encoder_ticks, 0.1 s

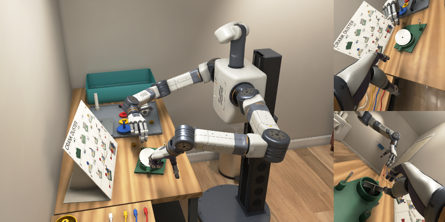R joints 68 15 -68 75 125 -47 -68, 550 154 118, -1 62 -78, -15 77 62, 24, tips 15 27 125, 23 66 125, 6 67 125, -10 40 66, -21 39 59. L joints 71 83 -62 96 112 -70 -40, 497 423 132, 0 0 -100, -64 77 0, 96, tips 15 12 123, 23 -106 124, 6 -106 125, -10 -40 66, -22 -39 60. Torso joints 609. Base. Camera 677 1453 926, -16 -88 -45, -98 20 -2
2816,2214,1273,2899,3474,1508,1274,24,15,27,125,23,66,125,6,67,125,-10,40,66,-21,39,59,2851,2993,1341,3140,3321,1256,1589,96,15,12,123,23,-106,124,6,-106,125,-10,-40,66,-22,-39,60,609,0,0,2048

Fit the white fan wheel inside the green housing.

2790,2167,1329,2794,3535,1377,1149,24,15,27,125,24,66,126,6,66,125,-10,40,66,-21,39,59,2851,2993,1341,3140,3321,1256,1589,96,15,12,123,23,-106,124,6,-106,125,-10,-40,66,-21,-39,60,609,0,0,2048
